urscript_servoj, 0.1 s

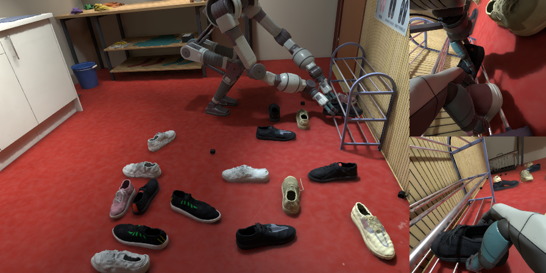R joints 71 -2 -42 51 -47 -60 156, 917 -19 101, 71 18 -68, 24 -97 0, 72, tips 21 5 153, 30 95 155, 6 99 154. L joints 84 33 -72 68 20 -13 -15, 894 165 98, 57 22 -79, -38 93 -1, 80, tips 21 -8 154, 30 -108 155, 6 -108 155. Torso joints 50. Base. Camera 997 -2098 1109, -43 74 -51, 89 44 -11
servoj([1.2374, -0.0295, -0.7349, 0.8886, -0.8236, -1.0505, 2.7194]) # right
rq_move(101) # right
set_thumb([0.021, 0.005, 0.153]) # right
set_index([0.030, 0.095, 0.155]) # right
set_middle([0.006, 0.099, 0.154]) # right
servoj([1.4577, 0.5696, -1.2533, 1.1939, 0.3546, -0.2353, -0.2653]) # left
rq_move(83) # left
set_thumb([0.021, -0.008, 0.154]) # left
set_index([0.030, -0.108, 0.155]) # left
set_middle([0.006, -0.108, 0.155]) # left
set_torso([0.050])
set_base([0.000, 0.000, 0.0000])

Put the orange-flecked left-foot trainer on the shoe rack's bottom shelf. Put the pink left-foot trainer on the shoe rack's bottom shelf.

servoj([1.2564, -0.0250, -0.7696, 0.8617, -0.7966, -1.0499, 2.7424]) # right
rq_move(102) # right
set_thumb([0.023, 0.005, 0.153]) # right
servoj([1.4575, 0.5688, -1.2536, 1.1916, 0.3546, -0.2335, -0.2654]) # left
rq_move(84) # left
set_thumb([0.022, -0.007, 0.154]) # left
set_torso([0.051])
set_base([0.000, 0.000, 0.0003])
